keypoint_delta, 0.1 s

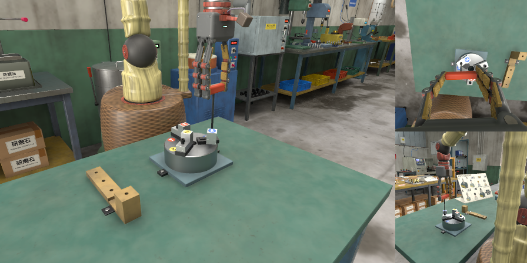R 45 167 653, 0 100 0, -66 0 -75, 79. Camera 388, 1 41 91, 100 -2 0

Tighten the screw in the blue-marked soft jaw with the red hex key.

R500496500481499503518499499
